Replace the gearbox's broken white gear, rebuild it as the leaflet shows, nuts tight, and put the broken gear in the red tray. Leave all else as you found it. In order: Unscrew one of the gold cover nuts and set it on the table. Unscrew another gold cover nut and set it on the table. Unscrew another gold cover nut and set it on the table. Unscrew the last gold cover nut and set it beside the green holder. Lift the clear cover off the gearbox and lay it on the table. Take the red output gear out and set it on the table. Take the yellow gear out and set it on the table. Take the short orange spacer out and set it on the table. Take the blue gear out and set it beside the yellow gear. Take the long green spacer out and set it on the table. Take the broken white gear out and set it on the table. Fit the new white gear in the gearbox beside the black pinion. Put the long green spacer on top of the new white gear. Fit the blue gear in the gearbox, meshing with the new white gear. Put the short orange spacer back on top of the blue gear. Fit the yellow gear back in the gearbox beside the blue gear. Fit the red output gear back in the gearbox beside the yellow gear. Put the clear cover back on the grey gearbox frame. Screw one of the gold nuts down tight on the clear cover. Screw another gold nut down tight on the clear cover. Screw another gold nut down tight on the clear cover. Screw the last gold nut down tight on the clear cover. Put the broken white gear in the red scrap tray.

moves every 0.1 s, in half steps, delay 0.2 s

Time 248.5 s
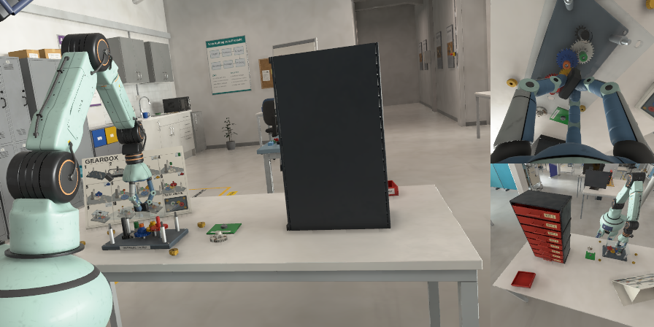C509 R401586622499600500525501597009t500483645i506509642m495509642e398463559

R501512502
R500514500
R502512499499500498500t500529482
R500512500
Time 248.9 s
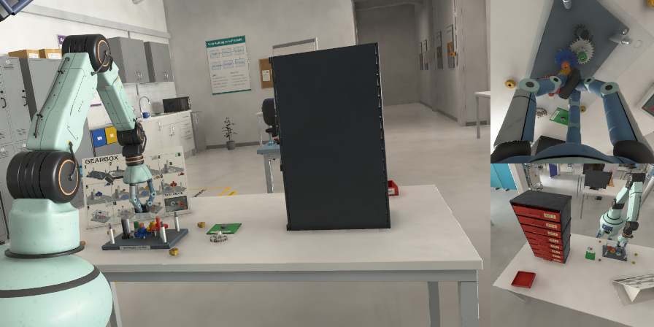C509 R401588622500600500526500597009t500483645i506509642m495509642e398464560

R498512501
R500512500
R500510500
hold
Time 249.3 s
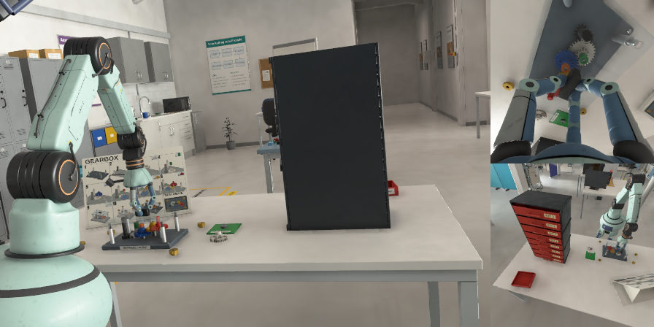C509 R401591622500600500526500597009t500483645i506508642m495509642e398465562

R500502500
hold
hold
R500506500
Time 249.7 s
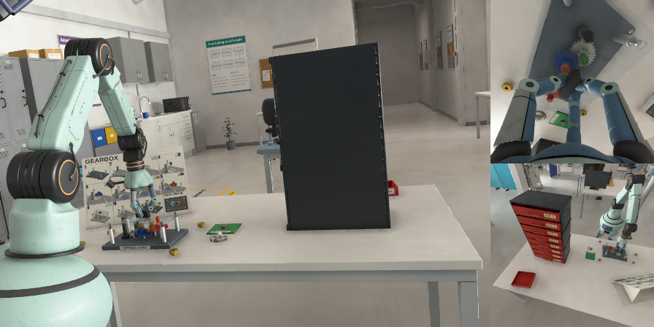C509 R401592622500600500526500596009t500483645i506508642m495509642e398466562

R500512500
R498512501
R498516501
hold
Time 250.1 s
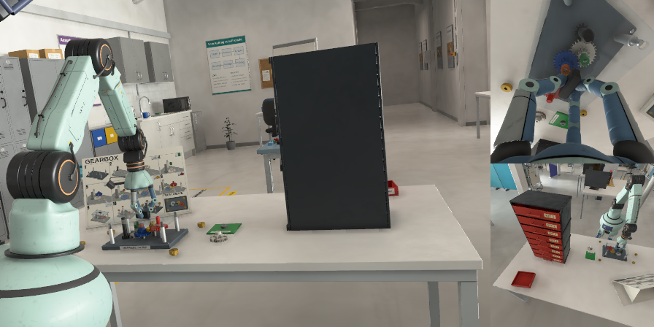C509 R401593622500600500526500596009t500483645i505508642m495509641e398466563

R498516501t500530481m525480476
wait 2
R498510501
R500504500
R499496498
R499490498500498500500
R499488498
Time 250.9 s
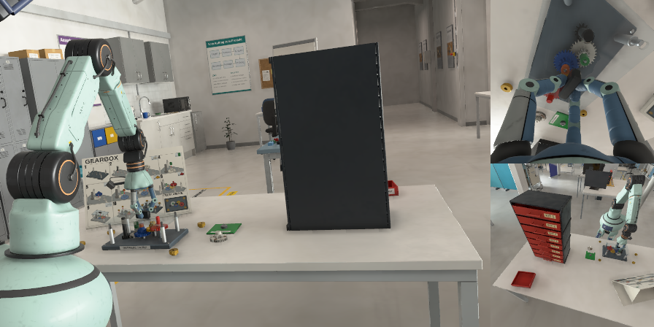C509 R401593622500600500526500597009t500483645i505509642m495509642e398466563

R500490500
hold
hold
hold
